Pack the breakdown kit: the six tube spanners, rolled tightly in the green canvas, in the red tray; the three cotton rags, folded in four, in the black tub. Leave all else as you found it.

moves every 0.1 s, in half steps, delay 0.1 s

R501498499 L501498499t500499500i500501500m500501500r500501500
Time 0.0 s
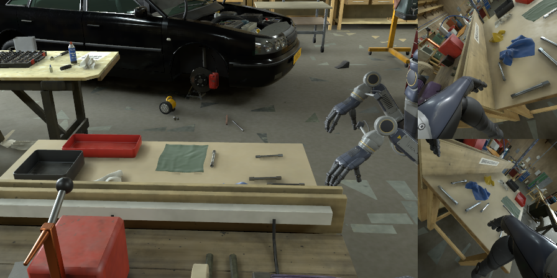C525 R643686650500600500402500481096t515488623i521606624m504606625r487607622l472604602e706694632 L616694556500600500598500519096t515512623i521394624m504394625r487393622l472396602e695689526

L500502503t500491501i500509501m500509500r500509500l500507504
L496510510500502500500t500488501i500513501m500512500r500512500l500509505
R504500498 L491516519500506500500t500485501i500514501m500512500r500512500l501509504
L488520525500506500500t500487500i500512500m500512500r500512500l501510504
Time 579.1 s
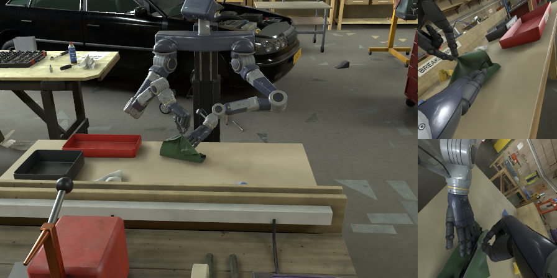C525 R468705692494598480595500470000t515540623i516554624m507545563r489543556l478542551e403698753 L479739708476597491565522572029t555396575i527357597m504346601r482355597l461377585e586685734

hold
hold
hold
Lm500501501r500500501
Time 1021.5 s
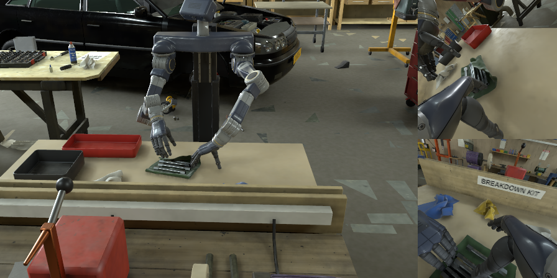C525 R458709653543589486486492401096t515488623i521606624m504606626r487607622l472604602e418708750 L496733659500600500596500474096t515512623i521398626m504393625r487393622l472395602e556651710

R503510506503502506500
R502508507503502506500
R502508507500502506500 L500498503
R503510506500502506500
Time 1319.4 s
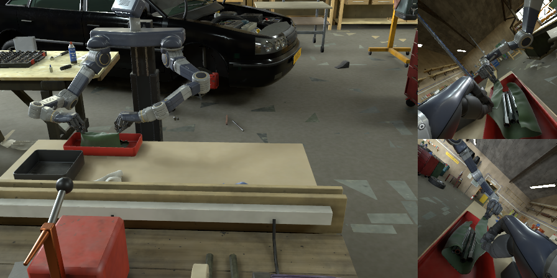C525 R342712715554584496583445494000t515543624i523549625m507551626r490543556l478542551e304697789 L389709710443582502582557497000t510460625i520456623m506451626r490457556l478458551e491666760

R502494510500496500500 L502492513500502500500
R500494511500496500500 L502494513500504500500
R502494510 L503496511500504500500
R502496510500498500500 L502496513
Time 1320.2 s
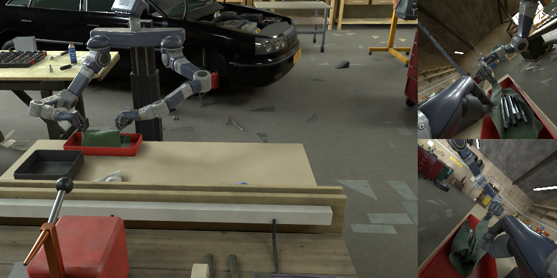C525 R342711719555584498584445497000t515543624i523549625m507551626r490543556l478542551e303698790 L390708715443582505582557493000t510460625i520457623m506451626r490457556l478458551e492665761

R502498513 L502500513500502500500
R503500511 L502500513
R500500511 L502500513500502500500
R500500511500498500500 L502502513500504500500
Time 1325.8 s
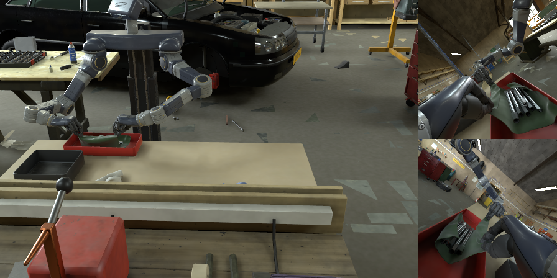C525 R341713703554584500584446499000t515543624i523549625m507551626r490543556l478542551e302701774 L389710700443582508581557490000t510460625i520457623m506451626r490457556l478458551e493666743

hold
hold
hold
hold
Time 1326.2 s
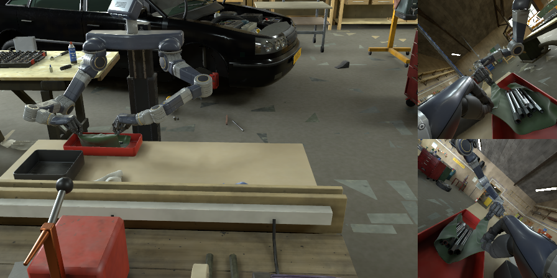C525 R341712706554584499584446500000t515543624i523549625m507551626r490543556l478542551e302701774 L389709702443582507581557489000t510460625i520457623m506451626r490457556l478458551e493666743

hold
hold
hold
hold
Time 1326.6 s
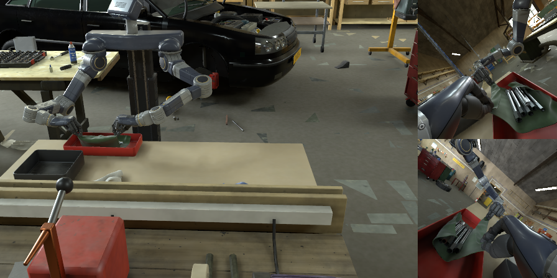C525 R341712705554584499584446500000t515543624i523549625m507551626r490543556l478542551e302701774 L389709701443582507581557490000t510460625i520457623m506451626r490457556l478458551e493666743

hold
hold
hold
hold
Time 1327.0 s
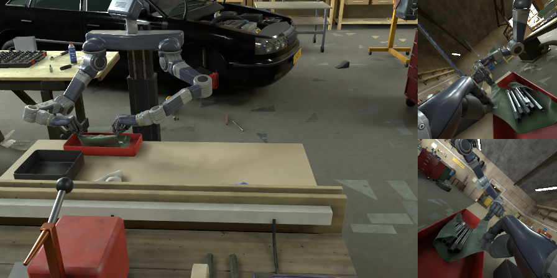C525 R341712705554584499584446500000t515543624i523549625m507551626r490543556l478542551e302701774 L389709701443582507581557490000t510460625i520457623m506451626r490457556l478458551e493666743

R501500499 L501502499501498499500
R500504494503502500500 L501504493504498498500
R501506490506504500500 L499506486506496497500
R501506487507504498500 L499510483506496497500
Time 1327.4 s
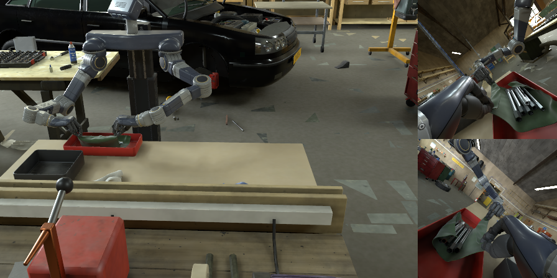C525 R341713703554584500584446497000t515543624i523549625m507551626r490543556l478542551e303700773 L389711700444583508582556492000t510460625i520457623m506451626r490457556l478458551e491665742

R499508486507502498500 L499510483506496497500
R499508486507502501500 L501510484506494497500
R501508487507504501500 L501510484506494497500
R501508487506504500500 L501510484506496497500
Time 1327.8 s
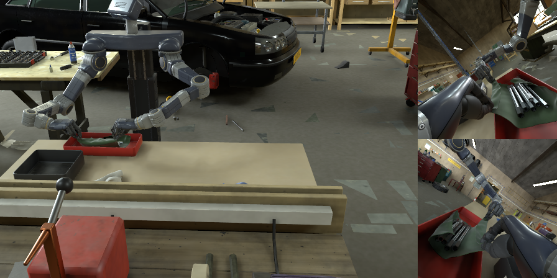C525 R341716700555584504584446492000t516543624i523549625m507551626r490543556l478542551e303698770 L388713695446583510584555498000t510460625i520457623m506451626r490457556l478458551e489666740

R501506487504502498500 L499510483506498500500
R499506486506502500500 L501510482506498500500
R499508486506502500500 L501510482506498500500
R501508487506502500500 L499510483506498500500
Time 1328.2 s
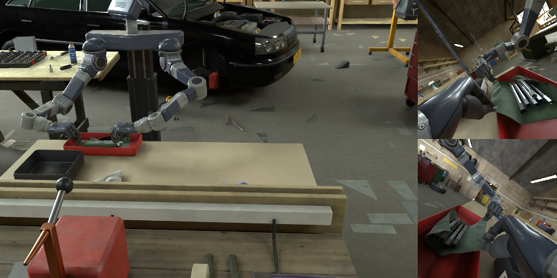C525 R341718696556583507583445488000t516543624i523549625m507551626r490543556l478542551e304696767 L388716691446583513584554502000t510460625i520457623m506451626r490457556l478458551e485667738

R501506487506502500500 L499510483506498500500
R499506486506502500500 L499510483504498501500
R499506486503502500500 L501508484504498501500
R500506489503502500500 L501508487503498500500
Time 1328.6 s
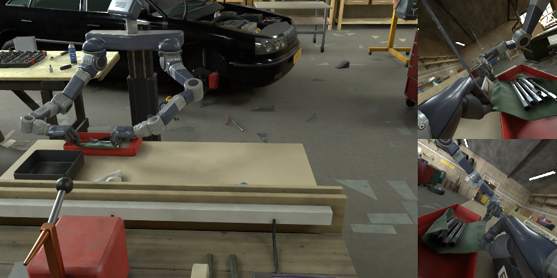C525 R341719693556582509582445485000t516543624i523549625m507551626r490543556l478542551e305694763 L388718687445582516584555505000t510460625i520457623m506451626r490457556l478458551e481669737

R500504492503502500500 L501506490501498499500
R500500494 L501504493
L501500496500498500500
R501500501
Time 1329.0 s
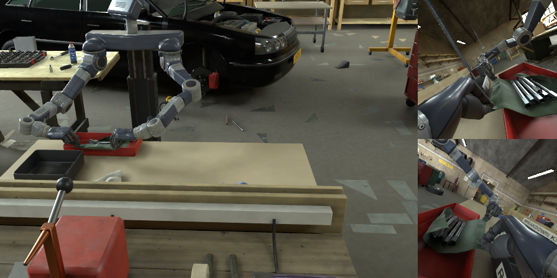C525 R341720691556582510582446484000t516543624i523550625m507551626r490543556l478542551e305692761 L388719685446582516584554507000t510460625i520457623m506451626r490457556l478458551e479669736

hold
hold
hold
hold
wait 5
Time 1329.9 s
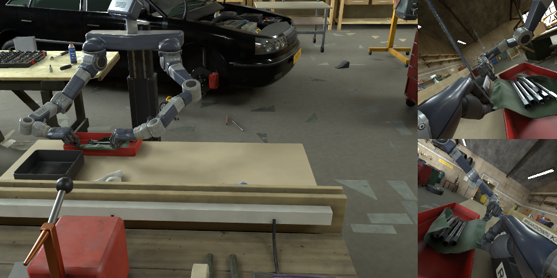C525 R341720691556582510582446484000t516543624i523550625m507551626r490543556l478542551e305692761 L388719685445582516584554507000t510460625i520457623m506451626r490457556l478458551e479669736

Rr500501500
Rt502522489i498489495m498490493r500500501l500499501 Lt508474489i500505498m499511493r500501501l500500501
Rt501506496i500501499m499501497r500499503 Lt506491496i502495501m500498498r500501502l501501503
Rt499490500i501512501m499512499r500498508l501498505 Lt505508499i503483503m501487499r500503506l501502507
Rt499485501i499513500m499514500r500499506l501498507 Lt505513500i503480503m501485499r500502505l500502505
Rt499484501i499514499m499513501r500499503 Lt505516501i503479501m500486499r500501504l500501503
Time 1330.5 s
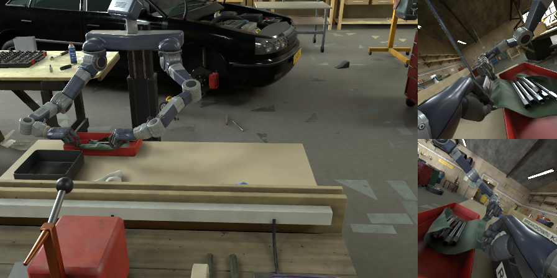C525 R341720691556582510582446484010t515535624i524559626m506561625r490541562l479539556e305692761 L388719685445582516584554507007t514465624i522444626m506440625r490460561l479460556e479669736

Rt500492501i499507500m500505501r500500502l500500504 Lt502509501i502488499m500493500r500500502l500500502
Rt500498500i500503500r500500502 Lt500502500i501496499m500499500r500500502
Rr500500502 Li500501500r500500502l500500502
R501498501t500501500m500499500r500500502 Lr500500502
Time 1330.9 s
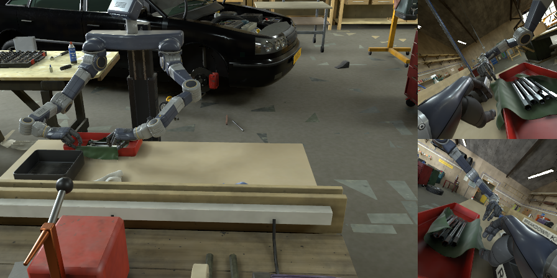C525 R341720691556582510582446484023t515528624i524566625m506566626r490541565l478539560e305692761 L388719685445582516584554507023t515473624i524434625m506434625r490460564l478461559e479669736

R501496499r500499501 L500498500r500500502
R500494497 L500496497
R500494497 L501494496l501500500
R498494496 L504494496
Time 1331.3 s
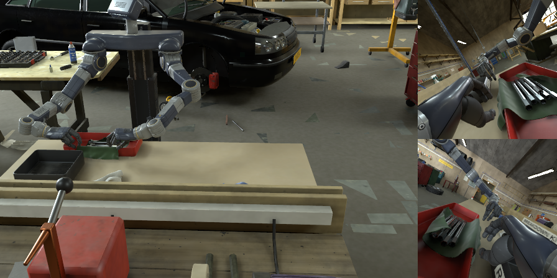C525 R340720690556582510582446484022t515528625i524566625m506565625r490540566l478539560e305691760 L388719684445582516584554507022t515472624i524435625m506435625r490460566l478461559e478669736

R496494496 L507494495
R491494498 L510494495
R489496498 L514496497
R486496501 L515496498
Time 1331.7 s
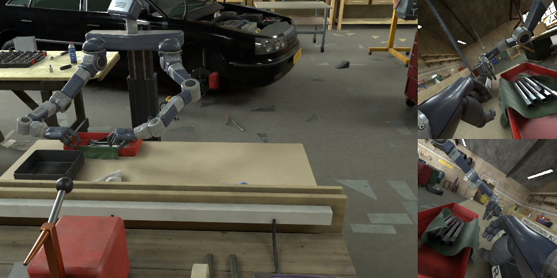C525 R339719689556582510582445484022t515528625i524566625m506565625r490540566l478539560e305689758 L390718683445582516584554507022t515472624i524435625m506435625r490460566l479461559e478668735

R486494503 L516494501
R486490506 L516492504
R488488508 L516490506
R491484510 L514486508
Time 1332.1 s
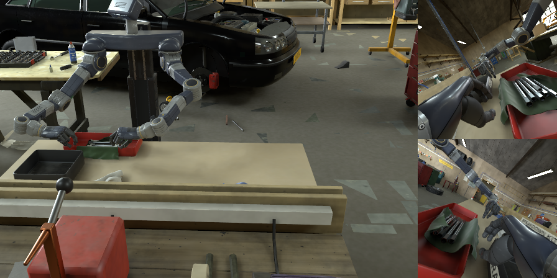C525 R335717689556582510582446484022t515528625i524566625m506565625r490540566l478539560e304688758 L393717683445582516584554507022t515472624i524435625m506435625r490460566l479461559e481668736

R493482513 L509480511
R498478517 L506476517
R501476520 L504476520
R501482517 L502484515
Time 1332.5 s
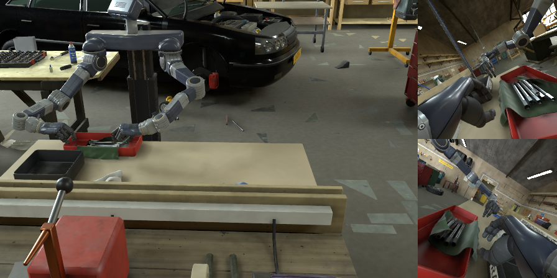C525 R334712693556582509582446484022t515528625i524566625m506565625r490540566l478539560e302690761 L394712686446582516584554507022t515472624i524435625m506435625r490460566l479461559e485665738

L502492507
R502498504501500499500
hold
L500498503
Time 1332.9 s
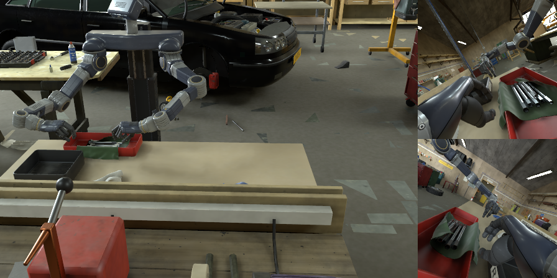C525 R334712693557582510582445483022t515528625i524566625m506565625r490540566l478539560e302690762 L395711686446582516584554507022t515472624i524435625m506435625r490460566l479461559e486665738

L502490507499500499500
L506480511496498496500
L509468514491496495500
L511460518490494493500
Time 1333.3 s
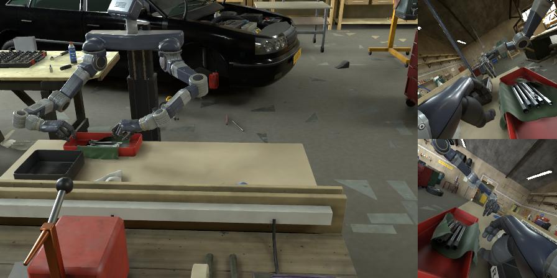C525 R334712693557582510582445483022t515528625i524566625m506565625r490540566l478539560e302690762 L396706688448585511585552506022t515472624i524435625m506435625r490460566l479461559e489661740

R501498501 L512458519488492492500
L511458521488492492500
L509460519488494492500
L511462518490494491500
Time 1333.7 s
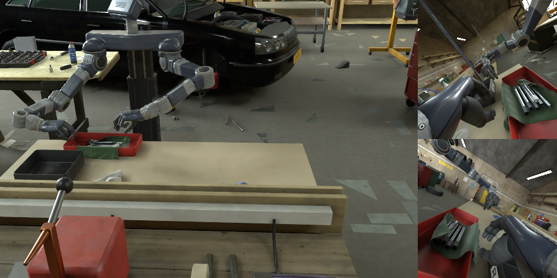C525 R334712693557582510582445483022t515528625i524566625m506565625r490540566l478539560e302690762 L398699691452588502588547507022t515472624i524435625m506435625r490460566l479461559e497652744

L509470514493496493500
L506478511494498497500
L502488507
hold
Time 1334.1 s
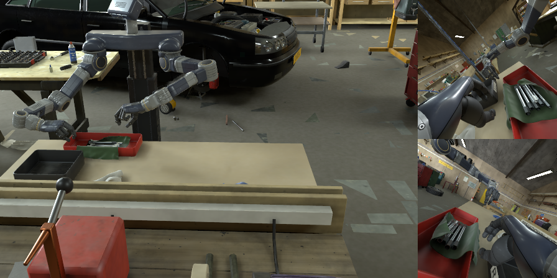C525 R334712693557582510582445483022t515528625i524566625m506565625r490540566l478539560e302690762 L399694693455589497589545507022t515472624i524435625m506435625r490460566l479461559e500646746

L500498503500500500500
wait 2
L499498501
L493494499497498503500
L483488498495496506500
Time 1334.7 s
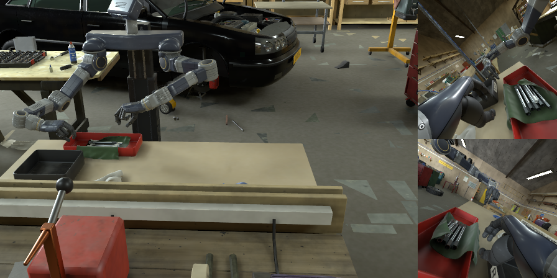C525 R334712693557582510582445483022t515528625i524566625m506565625r490540566l478539560e302690762 L399694693455589497589545507022t515472624i524435625m506435625r490460566l479461559e500646746

L472482495493496510500e491508492
L460472490491494516500e490512488
L451464488489490520500e488516489
L446458488488486522500e487518488
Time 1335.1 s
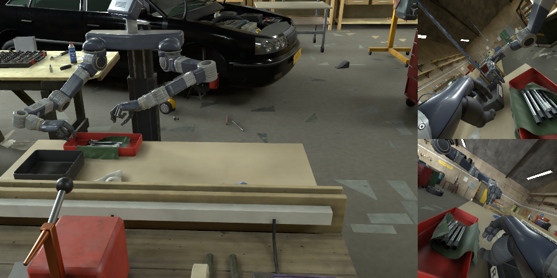C525 R334712693557582510582445483022t515528625i524566625m506565625r490540566l478539560e302690762 L391689691447584490584553508022t515472624i524435625m506435625r490460566l479461559e498648745

Re496494499 L441452487487484523500e484524488
L441444484487482526500e484528488
L444440484488478527500e480532487
L448440485491474527500e475538485
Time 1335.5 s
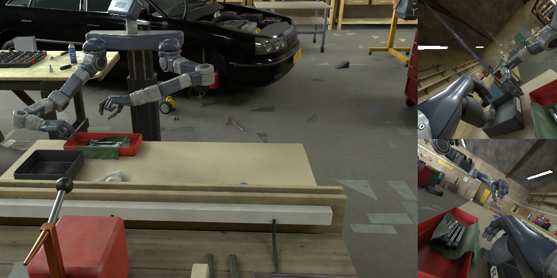C525 R334712693557582510582445483022t515528625i524566625m506565625r490540566l478539560e301690762 L378678686435572475572568512022t515472624i524435625m506435625r490460566l479461559e494653742

L455440483494470527500e478536488
L463444485497468524500
L471452487501466523500
L480460489506464520500e468548490
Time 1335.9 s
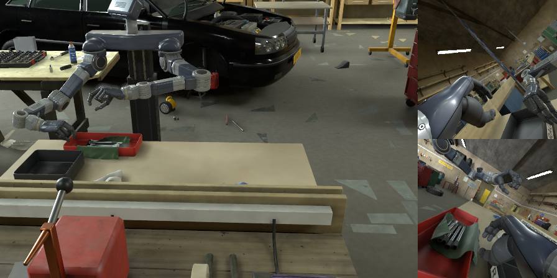C525 R334712693557582510582445483022t515528625i524566625m506565625r490540566l478539560e301690762 L368665682431559458554581524022t515472624i524435625m506435625r490460566l479461559e489660739

L488472492510464512500e466546490
L497488497514466508500e469542493
L504502504520466505500e467542494
L509514514524468498500e466540496
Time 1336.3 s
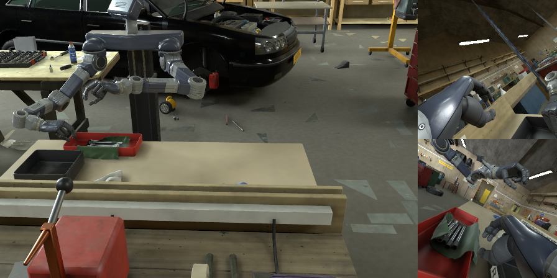C525 R334712693557582510582445483022t515528625i524566625m506565625r490540566l478539560e301690762 L366660680438557446537582544022t515472624i524435625m506435625r490460566l479461559e482669737

L512526522527472492500e465538497
L515536531529476489500e466536499
L519544539532480483500e467534500
L520548549533486479500e466532501
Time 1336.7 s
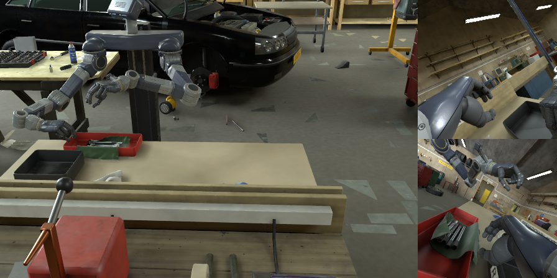C525 R334712693557582510582445483022t515528625i524566625m506565625r490540566l478539560e301690762 L369668685453572449531567567022t515472624i524435625m506435625r490460566l479461559e475678737

L522550556532490478500e469530504
L524550560530494476500e472528504
L525548561529496475500e472524504
L527544563527500473500e473522505
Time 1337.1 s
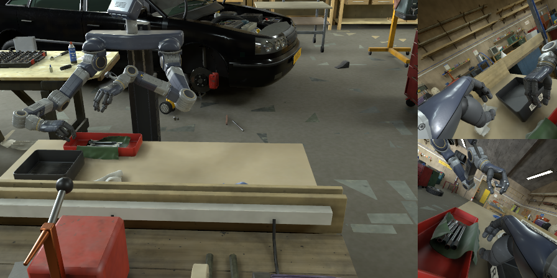C525 R334712693557582510582445483022t515528625i524566625m506565625r490540566l478539560e301690762 L375679698470589466536544582022t515472624i524435625m506435625r490460566l479461559e468684738

L528538561525502476500e478520507
L526532557520504478500e482516505
L523526551519504479500e480514504
L522520544516504482500e483510504
